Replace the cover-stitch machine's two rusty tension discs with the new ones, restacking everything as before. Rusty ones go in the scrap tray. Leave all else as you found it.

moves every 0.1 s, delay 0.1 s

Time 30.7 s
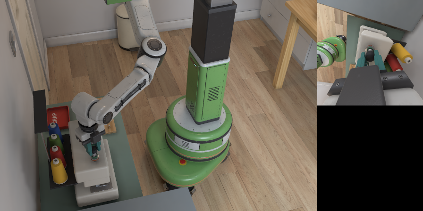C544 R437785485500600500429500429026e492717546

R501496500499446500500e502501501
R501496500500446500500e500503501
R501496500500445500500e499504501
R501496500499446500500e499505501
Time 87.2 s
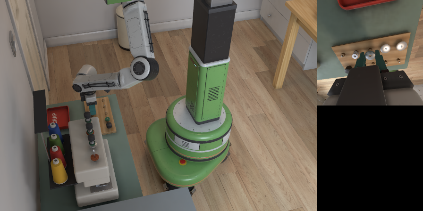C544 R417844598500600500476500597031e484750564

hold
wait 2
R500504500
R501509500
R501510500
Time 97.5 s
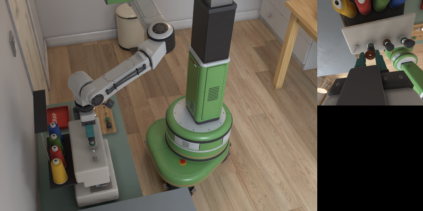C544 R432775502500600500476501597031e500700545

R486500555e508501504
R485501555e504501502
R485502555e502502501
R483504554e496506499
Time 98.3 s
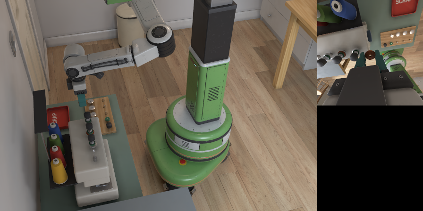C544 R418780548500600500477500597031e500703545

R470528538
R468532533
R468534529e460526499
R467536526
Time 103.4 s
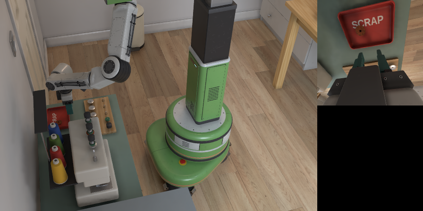C544 R392840599500600500478500597040e457747560

R542493524
R535497520500499499500
R524506514
R514514509
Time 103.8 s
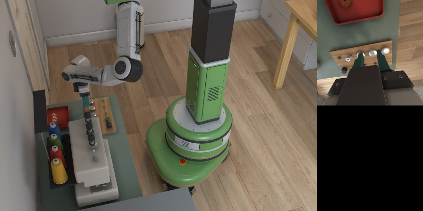C544 R410837608500600500476500597040e468746559

R507517504
R502514501
R500508500
hold
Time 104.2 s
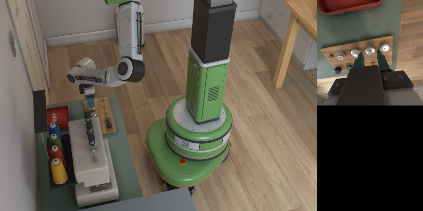C544 R414843611500600500476500597040e470749561

hold
hold
hold
R501505500
R501510500
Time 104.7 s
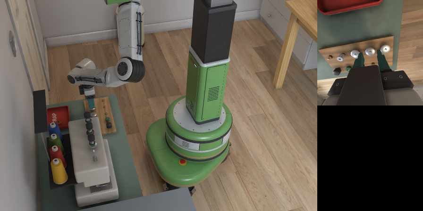C544 R414844611500600500476500597040e470749561

R501513500
R500512500
R500507500
R500502501
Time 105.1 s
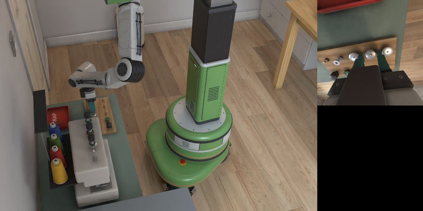C544 R414849610500600500476500597040e469750563

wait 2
R500500500500500500494
hold
R500500500500500500494
hold
R500499500500500500494
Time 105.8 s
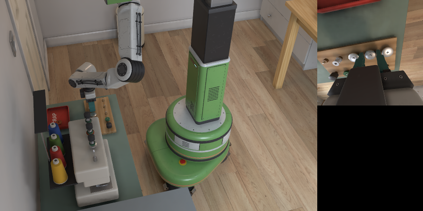C544 R414849611500600500476500597034e469751563

hold
R500500500500500500494
hold
R500500500500500500494
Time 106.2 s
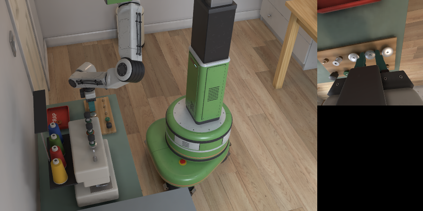C544 R414849611500600500476500597031e469751563

hold
R500500500500500500494
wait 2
R500494500
R500487500
R500474500
R501463498
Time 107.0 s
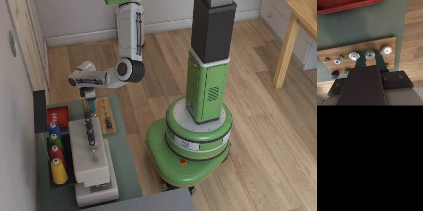C544 R414847611500600500476500597031e470750562

R501453495
R501448493
R502445490
R503445487
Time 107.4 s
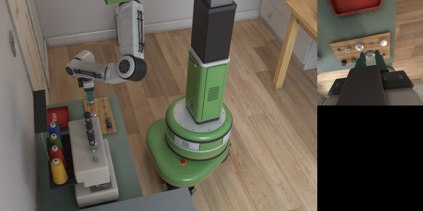C544 R414828609500600500476500597031e472742556

R504446483
R504448480
R504449477
R505450475
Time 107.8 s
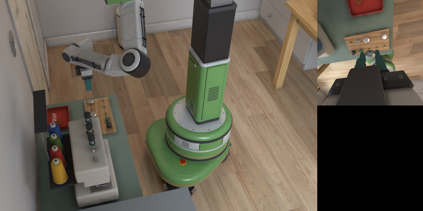C544 R416805602500600500476500597031e476729548

R506453471
R506457466
R507462460
R508467456
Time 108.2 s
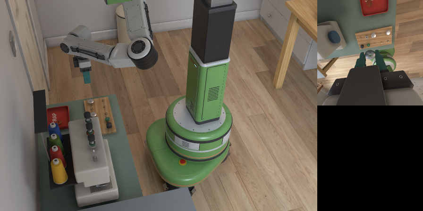C544 R418785590500600500476500597031e485714543

R509474451
R509481448
R510488446e527478507
R511494446e522482507
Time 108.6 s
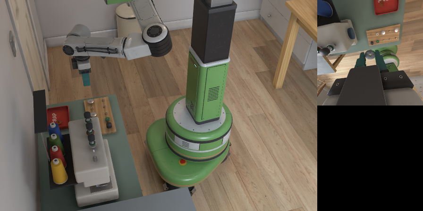C544 R421774570500600500476500597031e498700544

R511498445
R511499445
R511500445
R511500445
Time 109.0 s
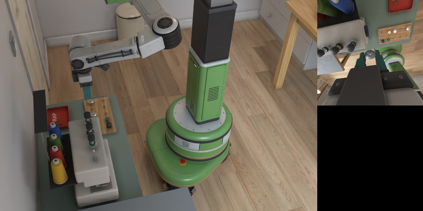C544 R426772546500600500476500597031e506695547

R510500445e501498500
R510500446e497497498
R510500445e494500497
R510500445e491503496
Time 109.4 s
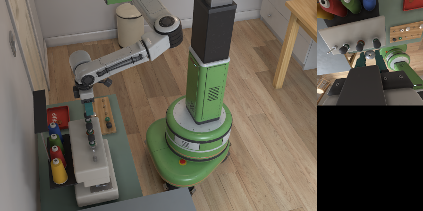C544 R430772523500600501476500597031e507694547

R511500446e487501494
R511500446
R509500450
R508502458
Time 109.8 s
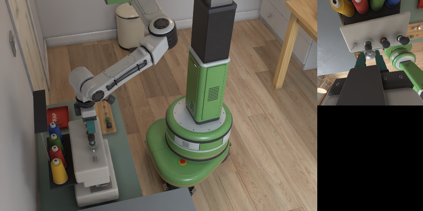C544 R435772499500600501476499597031e501695544

R506509471
R503517483
R501519492
R500515498
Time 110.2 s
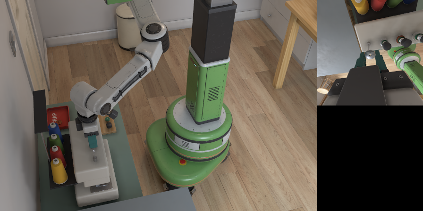C544 R437776486500600500476500597031e494699542

R500508500e499500500
Re500498500
hold
hold
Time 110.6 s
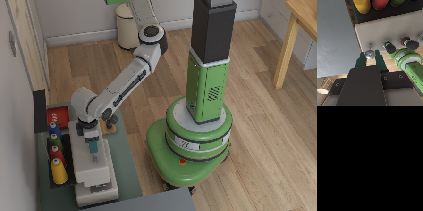C544 R437780485500600500476500597031e493701542

hold
R500502501
R499505501
R499507500
R500508500
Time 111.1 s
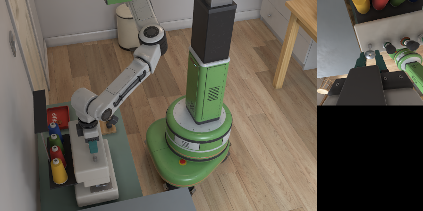C544 R437781485500600500476500597031e493702542

R500511500
R500515500
R500519501
R500520501
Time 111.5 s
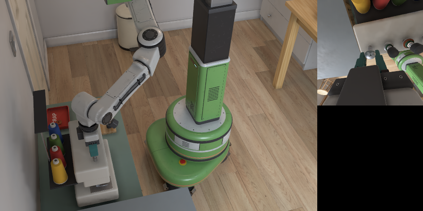C544 R437786485500600500476500597031e492705542

R500518500
R500514500
R500508500
hold
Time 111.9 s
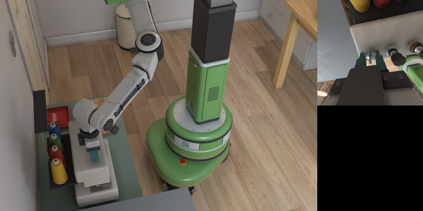C544 R437794485500600500476500597031e490710543

R500500500
hold
hold
R500500500500500500510
R500500500500500500509
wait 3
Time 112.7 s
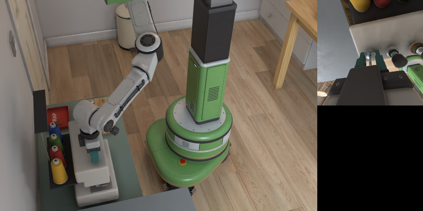C544 R437794485500600500476500597031e490710543

hold
hold
hold
R500494500e501494499
R500486500e504489499
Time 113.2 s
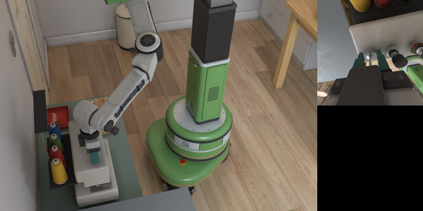C544 R437794485500600500476500597040e490710543

R500475500e506484498
R500467502e509482499
R500465506e512479500
R498471512
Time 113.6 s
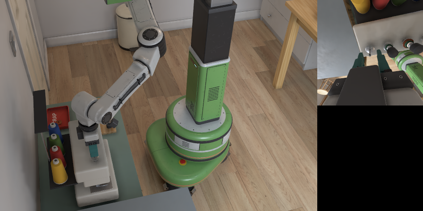C544 R437783485500600500476500597040e492704542

R496482524
R493491536
R492497546e519496507
R490499551e518495507
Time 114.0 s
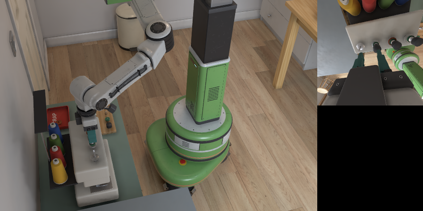C544 R435776497500600500476500597040e499698544

R490500554e515495506
R490501555e511498505
R490500555e508499504
R490500555e506500503
